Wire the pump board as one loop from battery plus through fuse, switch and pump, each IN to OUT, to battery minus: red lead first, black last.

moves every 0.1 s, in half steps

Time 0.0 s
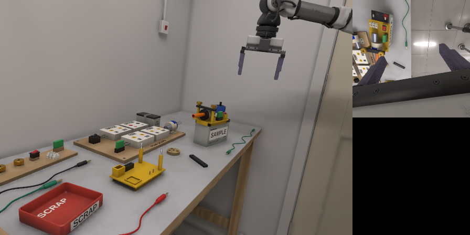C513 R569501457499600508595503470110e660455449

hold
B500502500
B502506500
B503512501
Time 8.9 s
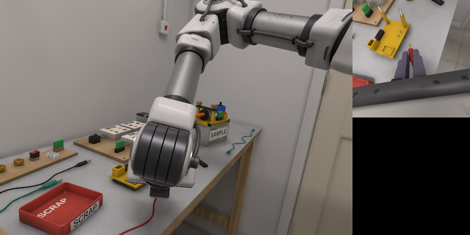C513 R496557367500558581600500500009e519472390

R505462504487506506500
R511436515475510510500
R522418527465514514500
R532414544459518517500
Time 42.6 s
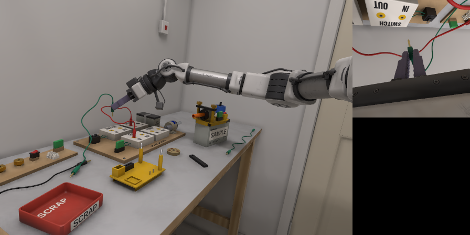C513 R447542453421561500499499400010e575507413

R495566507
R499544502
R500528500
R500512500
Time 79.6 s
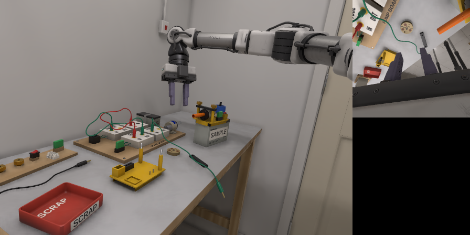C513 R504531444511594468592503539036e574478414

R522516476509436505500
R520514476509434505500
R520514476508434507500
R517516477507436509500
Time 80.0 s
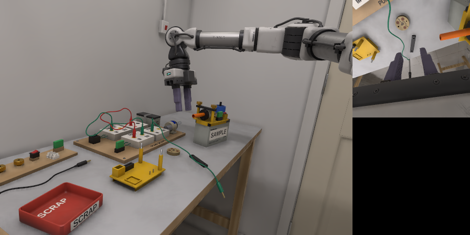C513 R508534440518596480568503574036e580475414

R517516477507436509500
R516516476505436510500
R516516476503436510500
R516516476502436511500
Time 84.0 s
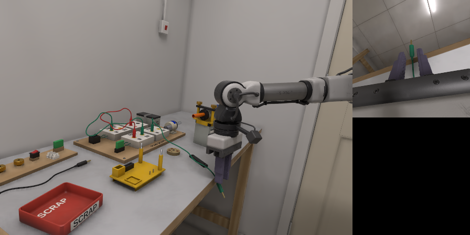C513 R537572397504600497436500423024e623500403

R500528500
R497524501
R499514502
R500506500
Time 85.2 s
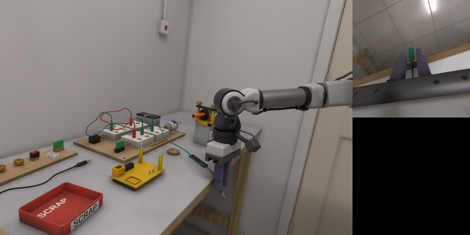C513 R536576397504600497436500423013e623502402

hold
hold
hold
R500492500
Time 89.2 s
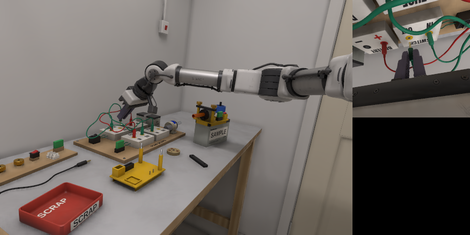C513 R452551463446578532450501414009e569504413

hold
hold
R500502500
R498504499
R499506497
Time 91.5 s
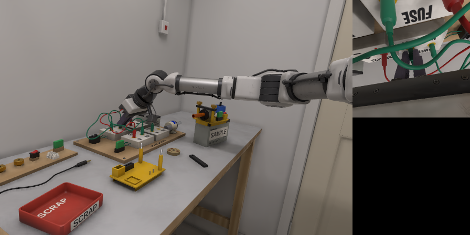C513 R452558463445577533450501414009e569508413

R498498499
R498496499
hold
hold
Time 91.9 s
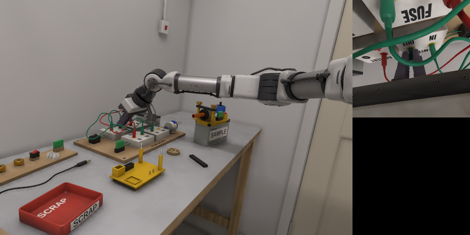C513 R452558463447578532449501414009e568507413

R500496500499500502513
R500498500
hold
hold
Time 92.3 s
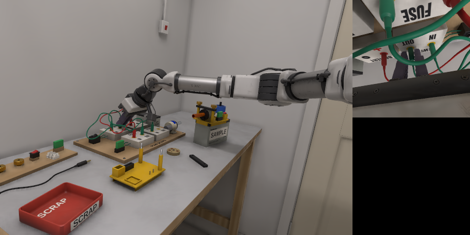C513 R452558463446578532450501414021e568507413

hold
hold
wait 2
R506492496
R512482492501500498504
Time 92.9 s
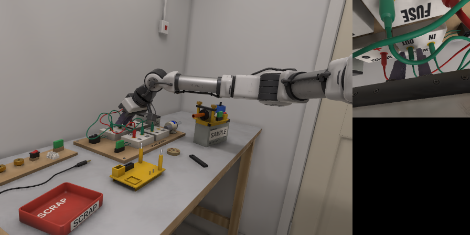C513 R452557463446578532449500414022e569507413

R519466488
R525450486
R523428490498504499500e530470505
R516414491497510497500e509462505
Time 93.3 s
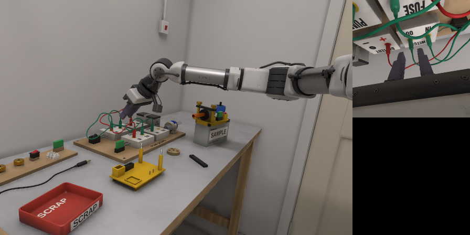C513 R456549461447578533449501414026e575502414

R508412495494524493500e488446504
R504418495491538490500
R504430495486550486500
R505438491483556483500
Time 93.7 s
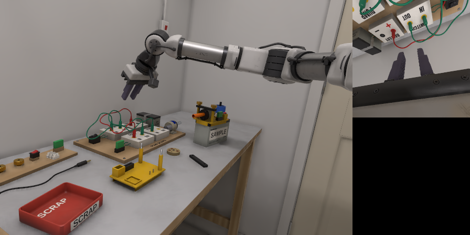C513 R458530459461584539429500429026e569490414

R503442486482560485500
R501444481482562487500
R500446477480562490500
R498448471479560492500
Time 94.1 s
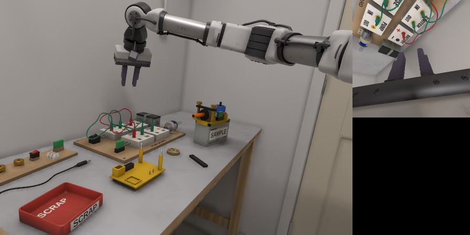C513 R459518455487592538406500466026e553479411

R496452466478560496500
R492454459477560498500
R488458453477560500500
R485464449476560502500
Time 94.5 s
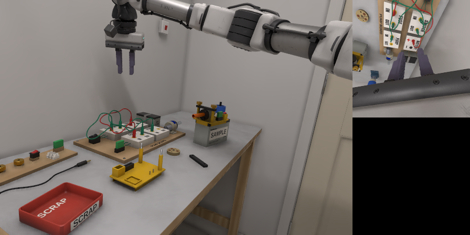C513 R458509448501597526400500504026e539472404

R485472445477562504500
R482478442480562507500
R478486440481560512500
R476492440480560514500e499498497
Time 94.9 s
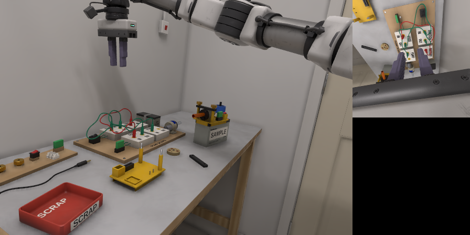C513 R453503435504600507414500551026e532471400

R477500438482560514500
R476506440484560515500
R475514441487562518500
R474520443488562521500
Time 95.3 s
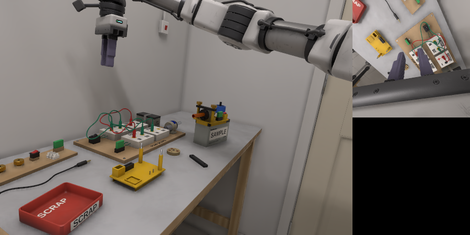C513 R448505422493600495444500583026e536473402

R476524446489562524500
R476528450491560524500
R477532455493560523500
R478536457496560522500
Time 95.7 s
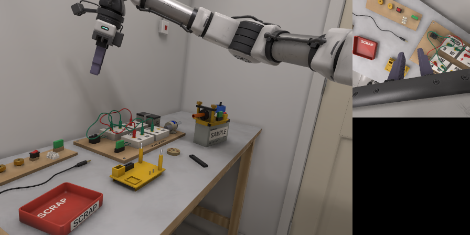C513 R443510412474597497484499599026e545480408

R478542462498562523500
R481544465502562524500e525536512
R484546470506560524500
R485546473506560524500
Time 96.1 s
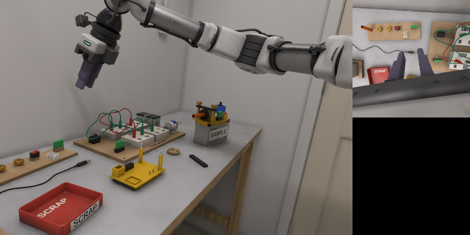C513 R439519404460591513528499596026e550487410

R487550478509562523500
R490552481511562521500
R493552485514560518500
R494552487517560517500
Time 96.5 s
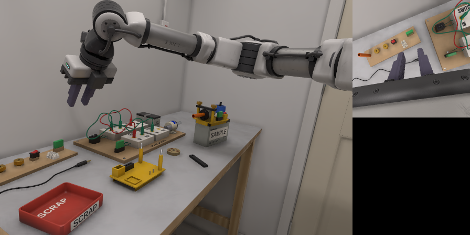C513 R437530400458582538566499575026e546491409

R495554490518562515500
R499556491518562513500
R503556493522562510500e426514459
R505556493522562509500e419492450
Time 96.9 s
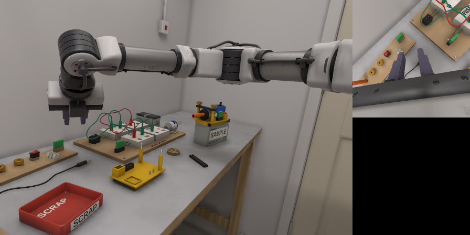C513 R437541398474572564592499539026e533495402

R506554496524560505500e412476439
R509554499523560502500
R511556500521554501500e417490426
R512558502516546502500e430490431
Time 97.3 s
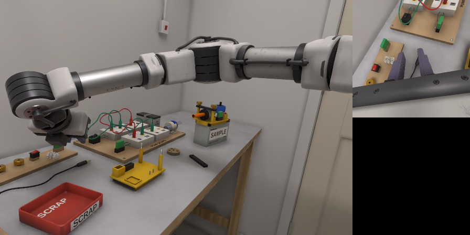C513 R438554397503559580600498497026e515493388

R510546508512530502500e458504454
R511550511506516500500
R508540512
R504526506
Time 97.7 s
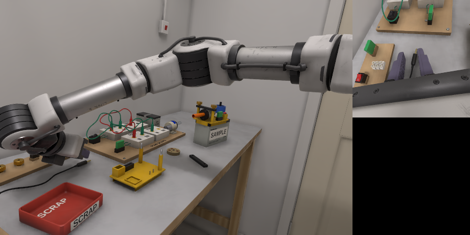C513 R440563400515554583598499482026e509496382

R501510503
hold
hold
hold
R500500500
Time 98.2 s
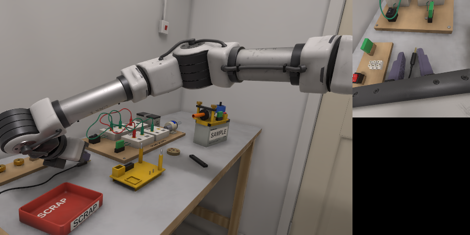C513 R440564400515554583598500483026e509497382

R500504500
R500508500
R498512499499502502500
R498512499
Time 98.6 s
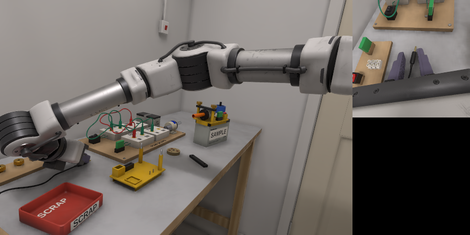C513 R440566400515555582598500482026e509498382

R500510500
R500510500
R500510500
R500510500
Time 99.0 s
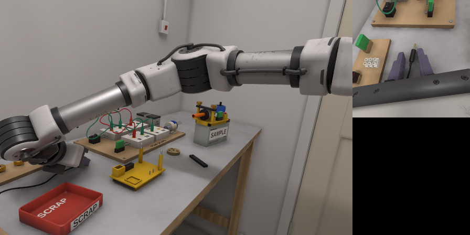C513 R440568400515555582598500482026e509499381

R500510500
R500510500
R500500500
hold
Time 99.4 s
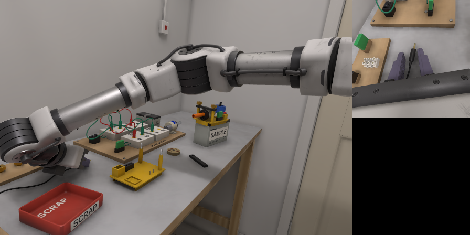C513 R440569400515554583598500482026e509500381

hold
hold
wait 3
R500500500500500500473
hold
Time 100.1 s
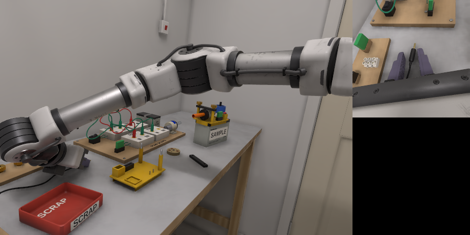C513 R440569400515555582598500482025e509499381

hold
hold
hold
hold
R500498500
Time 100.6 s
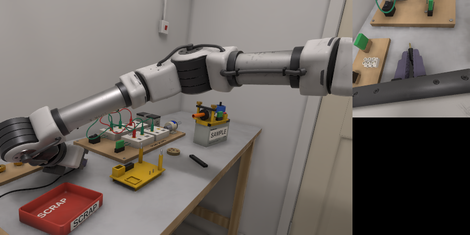C513 R440569400515555582598500482010e509499381

R500486500
R500472500
R500450500
R500438500
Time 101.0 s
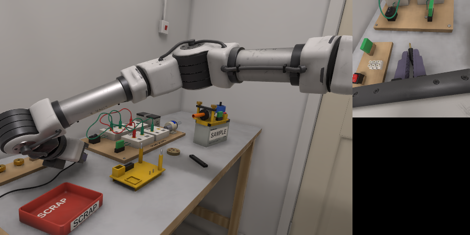C513 R440563400515555582598500482009e510496382

R500456500
R500484500
hold
hold
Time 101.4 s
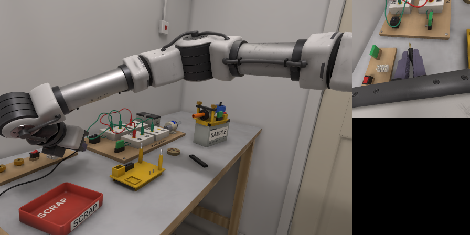C513 R440558400515555582598500482009e510493383

R511494506495502502500
R524488516488506508500
R542478529477510515500
R556472538471514519500
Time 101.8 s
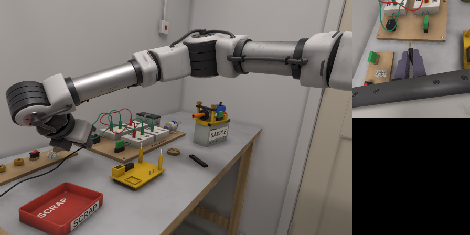C513 R445555403515562577598504478009e516490390

R566468546466516521500e591444571
R568470552464518523500e602452569
R566474557461520524500e612478566
R565482561460520526500e617500559
